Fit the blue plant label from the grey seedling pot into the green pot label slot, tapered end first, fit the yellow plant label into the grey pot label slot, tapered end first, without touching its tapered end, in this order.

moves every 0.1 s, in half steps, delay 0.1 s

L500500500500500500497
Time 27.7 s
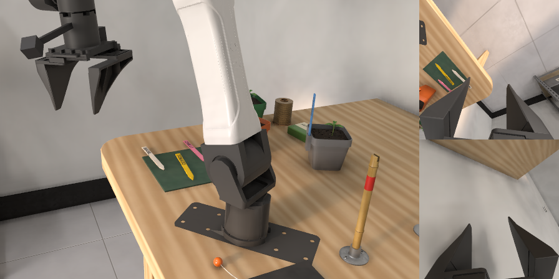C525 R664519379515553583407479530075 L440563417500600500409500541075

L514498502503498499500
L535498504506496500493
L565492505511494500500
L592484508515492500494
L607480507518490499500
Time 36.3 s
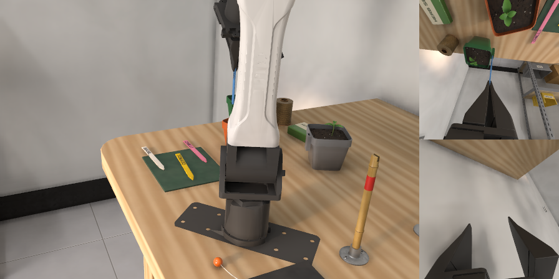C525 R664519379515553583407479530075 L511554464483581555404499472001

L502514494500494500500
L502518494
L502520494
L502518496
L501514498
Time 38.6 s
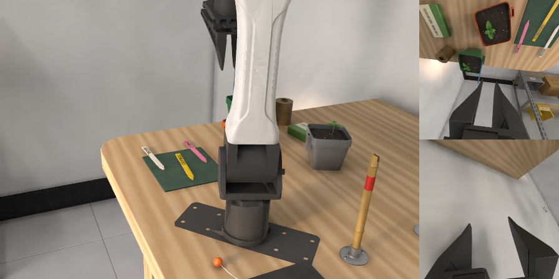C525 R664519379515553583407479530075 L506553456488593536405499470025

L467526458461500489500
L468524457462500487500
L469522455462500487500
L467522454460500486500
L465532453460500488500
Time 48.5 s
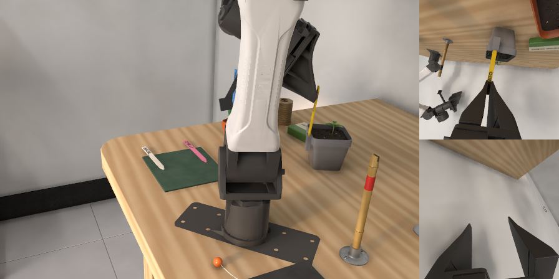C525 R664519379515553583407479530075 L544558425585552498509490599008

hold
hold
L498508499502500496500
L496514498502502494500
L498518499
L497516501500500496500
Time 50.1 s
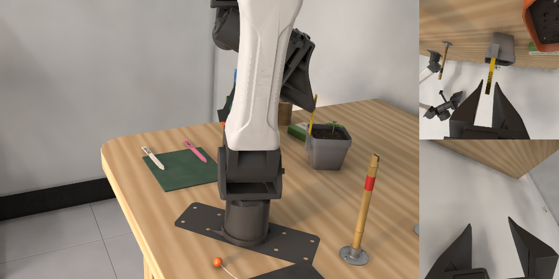C525 R664519379515553583407479530075 L543562425587550497509489599035

L503462499500498515522
L500440500504498523500
L496432500505498526516
L494440500504498523500
L494456498501498518500
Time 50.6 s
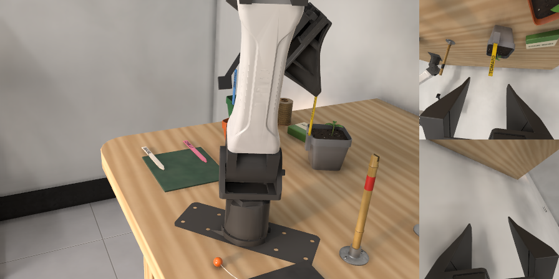C525 R664519379515553583407479530075 L544550426579562500509489599075

L497474497500500511500
hold
hold
hold
hold
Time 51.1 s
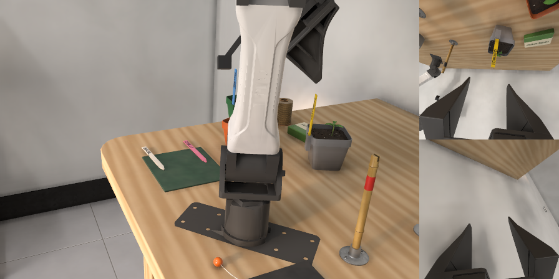C525 R664519379515553583407479530075 L543546425575567500509490599075

hold
hold
hold
hold
hold
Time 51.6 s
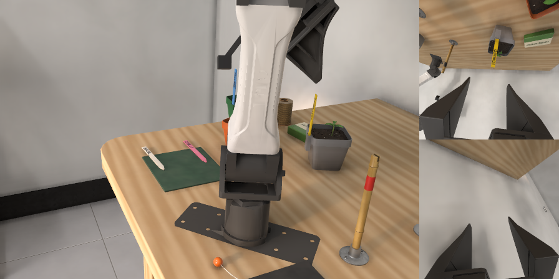C525 R664519379515553583407479530075 L543546425575567500509490599075

done
